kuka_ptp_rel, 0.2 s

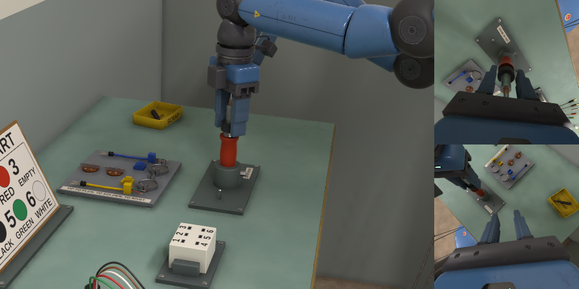R joints 49 2 125 37 -112 123, 411 -402 212, 52 26 -82, 46 -89 0, 32. L joints -48 47 46 0 -93 66, 492 -235 130, 1 1 -100, -31 95 0, 42. Torso joints 728. Base. Camera 816 876 593, -24 -88 -40, -97 24 5

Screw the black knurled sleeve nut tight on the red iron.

L: PTP_REL {A1 -0.02, A2 0.22, A3 -0.51, A4 0.00, A5 0.17, A6 12.16}
